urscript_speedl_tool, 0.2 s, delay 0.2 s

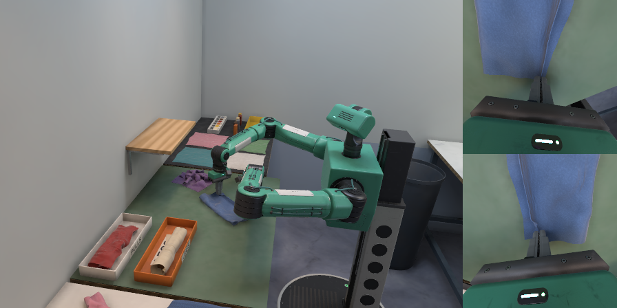R -22 925 1664, 0 100 -2, -77 -1 -64, 2. L 135 926 1479, -1 100 1, 77 0 64, 2. Base. Camera 1754, 2 39 92, 100 -5 0

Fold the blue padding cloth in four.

speedl(in_tool([0.002, -0.007, 0.026, -0.01, -0.01, 0.08]), a=5) # right
rq_move(248) # right
speedl(in_tool([-0.004, -0.001, 0.025, 0.00, 0.01, 0.07]), a=5) # left
rq_move(247) # left
set_base([0.000, 0.000, 0.00])
